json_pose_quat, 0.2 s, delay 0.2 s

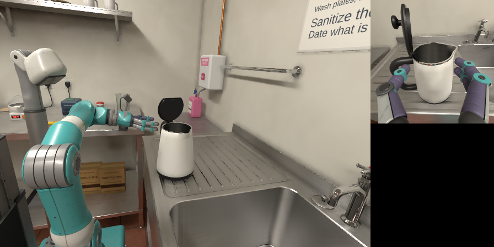R 292 197 218, 98 4 -17, 4 -100 0, 75, tips 0 -46 123, 10 44 123, -10 44 123. Camera 212 -478 436, 28 91 -31, 96 -28 6
{"arm": {"position": [0.292, 0.197, 0.218], "rotation": [0.015, -0.766, -0.015, -0.642], "gripper": 0.075, "thumb": [0.000, -0.046, 0.123], "index": [0.010, 0.044, 0.123], "middle": [-0.010, 0.044, 0.123]}}

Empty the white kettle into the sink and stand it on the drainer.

{"arm": {"position": [0.292, 0.197, 0.181], "gripper": 0.076}}
